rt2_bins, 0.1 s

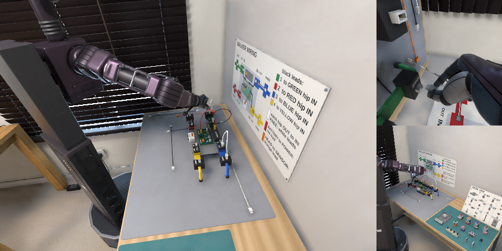R 501 -404 124, 51 -57 -65, 77 64 4, 2, tips 15 28 105, 13 49 106, 6 38 53, -9 36 47, -18 35 43. Base. Camera -259 -829 646, 64 49 -60, 56 -82 -8

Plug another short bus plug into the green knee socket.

0 127 128 127 124 127 132 255 128 128 128 128 128 128 128 128 128 128 128 128 128 128 128 128 128 128
